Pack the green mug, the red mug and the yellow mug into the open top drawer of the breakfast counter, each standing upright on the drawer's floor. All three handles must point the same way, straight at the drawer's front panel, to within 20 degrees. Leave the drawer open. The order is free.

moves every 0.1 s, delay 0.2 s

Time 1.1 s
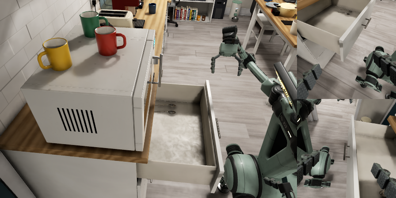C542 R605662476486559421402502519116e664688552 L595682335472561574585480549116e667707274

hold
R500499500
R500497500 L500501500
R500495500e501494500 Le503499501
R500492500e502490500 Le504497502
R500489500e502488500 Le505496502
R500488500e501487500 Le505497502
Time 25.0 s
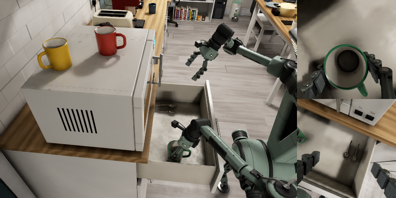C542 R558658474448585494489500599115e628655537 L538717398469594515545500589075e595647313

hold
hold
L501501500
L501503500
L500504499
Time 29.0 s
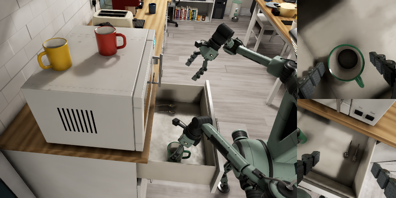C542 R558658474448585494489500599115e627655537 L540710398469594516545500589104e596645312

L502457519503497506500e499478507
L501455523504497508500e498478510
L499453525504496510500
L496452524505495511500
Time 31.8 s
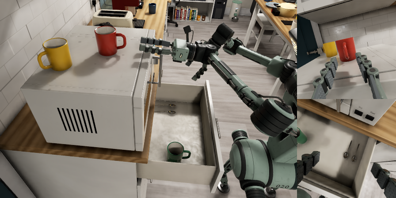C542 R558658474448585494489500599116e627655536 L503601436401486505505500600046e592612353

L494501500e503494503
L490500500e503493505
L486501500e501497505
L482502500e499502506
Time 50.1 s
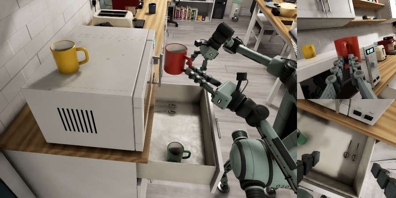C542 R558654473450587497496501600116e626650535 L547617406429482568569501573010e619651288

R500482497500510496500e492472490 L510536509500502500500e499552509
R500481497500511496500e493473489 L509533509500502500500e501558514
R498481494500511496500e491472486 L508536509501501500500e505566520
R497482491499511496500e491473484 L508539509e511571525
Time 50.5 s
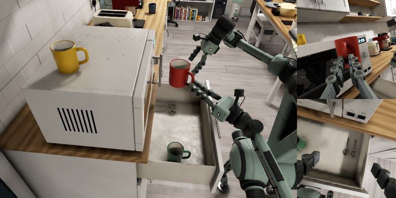C542 R558647472455589505510500599115e622638531 L550632409430483570571501571010e618674291

R497483485499511496500e490472481 L507542510501501500500e520574531
R494486476499510496500e489468476 L506547512501500500500e529575537
R491490465499509497500e489464470 L506547512e536567539
R488495457499508498500e489463465 L505542511501499500500e536552534
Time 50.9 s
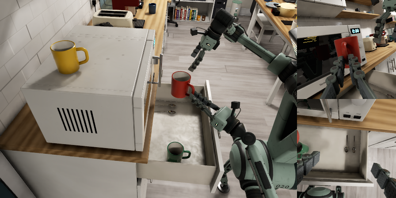C542 R556640465463592510526500596116e618625522 L554650414431482570571500570010e626705304

R487498451499507498500e491462460 L504532508e529533524
R486499450499506499500e492465456 L503521505e519519515
R486499453499505500500e490476456 L502511503e510510508
R488500459499504500500e488488461
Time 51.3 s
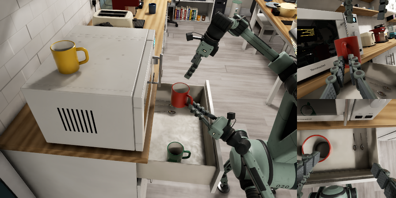C542 R551638445468594514538499593116e614609504 L555665417430482569570499571010e639721315

R491501468499503499500
R495500479499502500500
R497500488
hold
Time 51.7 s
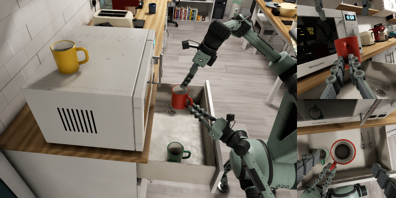C542 R547638430469594515543499590115e610605490 L555666417430482569570499571010e640722316

hold
hold
hold
R500503500500500500489
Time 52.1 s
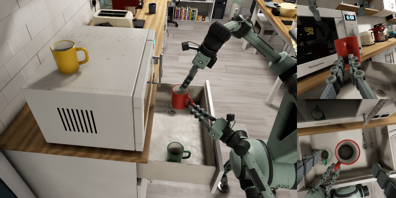C542 R546638429469594515543500590116e609605489 L555666417430482569570499571010e640722316

R499506501
R498511502
R496516503
R495521504500501500500
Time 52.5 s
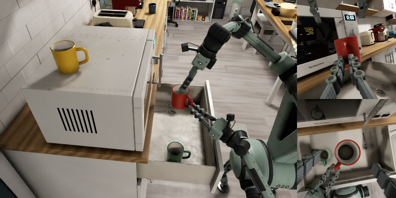C542 R546642430469594515543500590107e609606490 L555666417430482569570499571010e640722316

R494524504
R494526504
R495525504
R496522504
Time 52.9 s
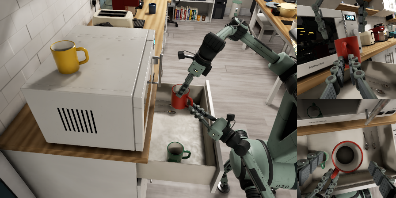C542 R543651431469594515544500590104e607611493 L555666417430482569570499571010e640722316

R496518503500500500460
R497512502
R498507501
hold
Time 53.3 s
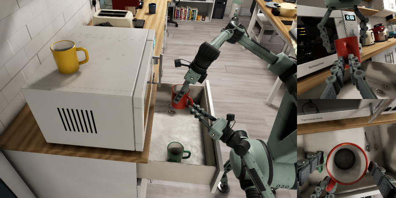C542 R541660433469594515544500590105e606615495 L555666417430482569570499571010e640722316

hold
L500499500501500500500
hold
hold
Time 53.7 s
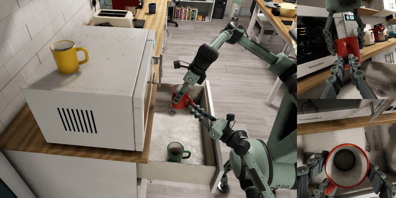C542 R541660433469594515544500590075e605615495 L555666417430482569570499571010e640722316

hold
L500500500500500500535
hold
hold
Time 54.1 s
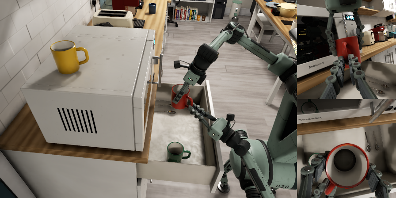C542 R541660433469594515544500590074e605615495 L555666417430483569571499571010e640722316

hold
R500499500
hold
hold
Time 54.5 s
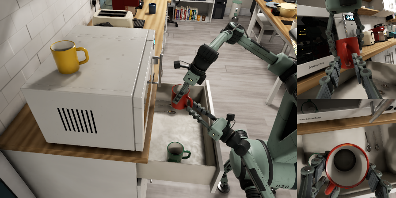C542 R541660433469594515544500590074e605615495 L555666417430482569571499571046e640722316

hold
L501500499
L503500498
L506501494e510505501
L508501490e516506499
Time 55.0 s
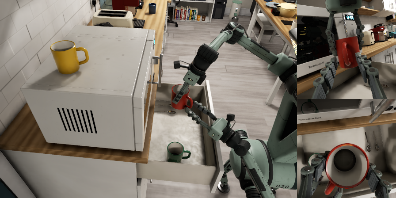C542 R541660433469594515544500590074e605615495 L556666417430482569571499571045e640722316

R501501500 L508498485500501500500e514497488
R501505499500498500500 L507492480500503500500e508485474
R500514497500494500500 L501484475500506500500e498471462
R500524496500490500500 L494476473499508500500e487451449
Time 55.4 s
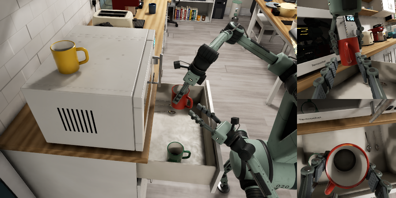C542 R541662433469594514541500591074e605616495 L560664409432483572573499568045e646720310

R499533495500487500500 L487468473498507499500
R500540495500484499500 L482463474497504498500
R500542494500482500500 L478460477496501497500
R501542494499482500500 L475459480495497495500
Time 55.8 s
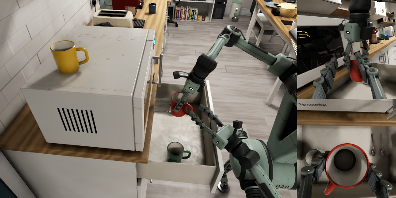C542 R541676431467594509525499597074e604623499 L554652399438486578578499562045e639695289

R501539495499482500500 L474459484494494495500e474471500
R500535496500482500500 L473459488495493496500
R500532497500482500500 L472458492496490496500
R500531497500483499500e500516507 L471459498497488497500
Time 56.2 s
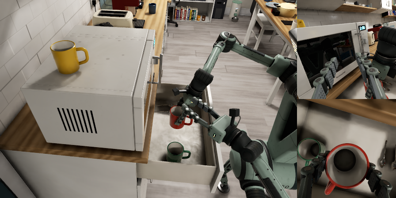C542 R541693428466594499497500600074e603633504 L543634392433497574574499567045e628680288

R500531498500485500500e501514507 L470460504498485499500
R501531498500489500500 L469460509499483500500
R501529499500493500500 L469460513500482500500e454474543
R501525499500496500500 L470459513500481500500e459466543
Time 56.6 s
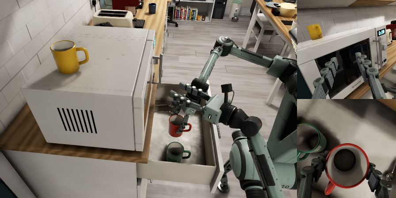C542 R541709427467594491473500596074e603641506 L528614393417502556556500583045e607674302

R500518500 L470459513500481500500e463465547
R501511500 L470460513500481500500e468464550
R500505500 L469464514500482501500e475464548
L467469514500483501500
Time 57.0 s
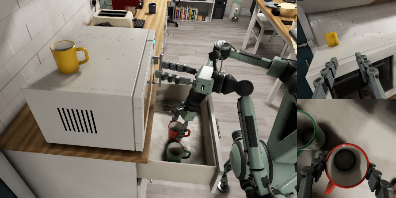C542 R541716427467594490471500596074e602645506 L516599398406503533533500594045e591658321

L462479514500484501500e488468538
L458489515500486501500e494465530
R501499500 L455497514500488502500e498465524
L452503514500490502500e500466525
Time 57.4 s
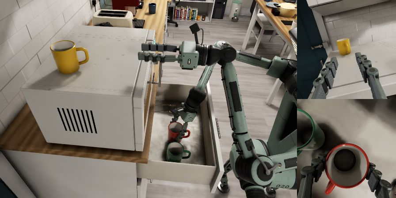C542 R541717427467594490471500596074e602645506 L497588404400503508508500600045e585643338

L454506513500491501500e502470528
L460507511500493501500e503475528
L471505509500495501500e503481525
R500498500 L481504506500497501500e502489518
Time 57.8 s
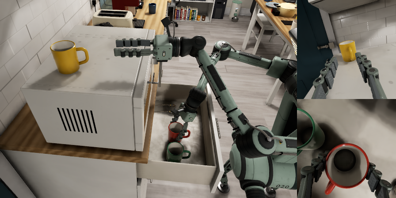C542 R541717427467594490471500596074e602645506 L478590409400501494494500600045e586629350

L490503504500499501500
hold
L499503502
hold
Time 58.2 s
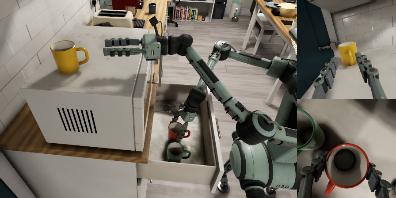C542 R541717427467594490471500596074e602645506 L475591410400500492492500600045e586626355

hold
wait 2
L500501501
hold
hold
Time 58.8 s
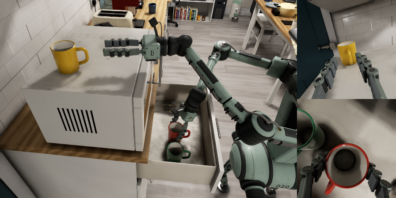C542 R541717427467594490471500596074e602645506 L474591410400500493493500600045e586626356

hold
R500500500
R500502500
R500504500
R500505500
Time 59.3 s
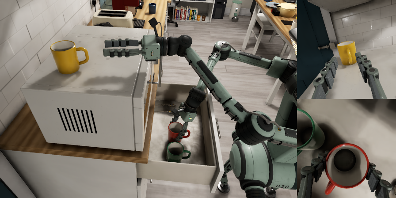C542 R541718427467594490471500596074e602646506 L474591410400500493493500600045e586626356

R500504500
R501504500
R501504500
R501506500
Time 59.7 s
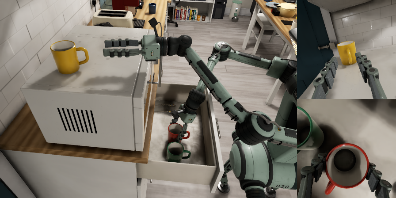C542 R541719427466594490471500596074e602647506 L475591410400500493493500600045e586626356

R500500500
hold
hold
hold
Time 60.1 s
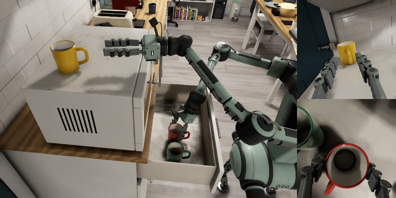C542 R541719427467594490471500596074e602647506 L474591410400500493493500600045e586626356

hold
hold
R500500500500500499523
hold
hold
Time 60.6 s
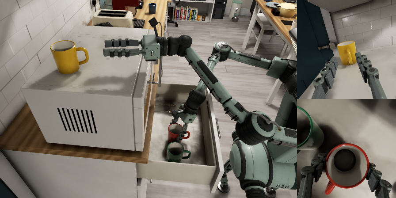C542 R541719427467594490471500596074e602647506 L474591410400500493493500600045e586626356

hold
hold
hold
hold
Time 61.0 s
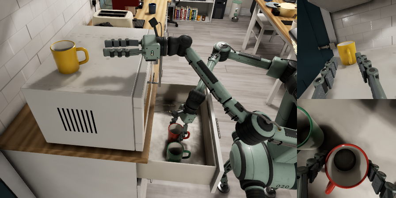C542 R541719427468594490471500596097e602647506 L474591410400500493493500600045e586626356

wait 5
R500501500
hold
hold
hold
R501497501 L498500500
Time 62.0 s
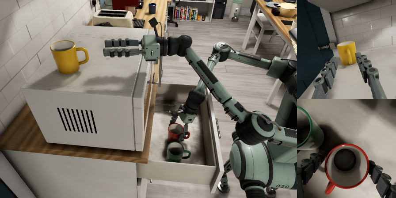C542 R541720427468594490471500596098e602647506 L474591410400500493493500600045e586626356

R502492501 L494501500e501495503
R504484501 L489504500e502492506
R506478502 L485505499e502492509
R508472505500501500500 L480506499e502493515
R509466509500502500500 L477506500500500500500e502494522
